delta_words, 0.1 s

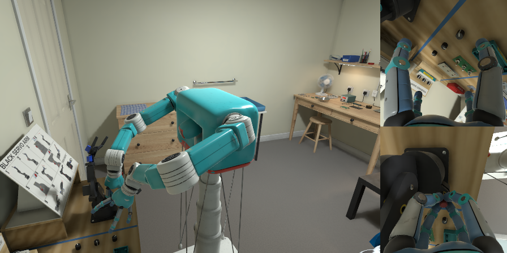R -350 695 839, -14 99 0, 87 12 -48, 8, tips 0 -10 122, 9 0 123, 0 12 122, -12 0 122. L -309 662 687, -55 82 -17, 79 57 23, 126, tips 0 73 123, 73 0 123, 0 -73 123, -73 0 123. Base. Camera 1595, 0 38 93, 100 0 0

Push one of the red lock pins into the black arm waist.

R down 3 close 8t499506497i490505495m496485491r515505492 L right 0t500500500i500500500
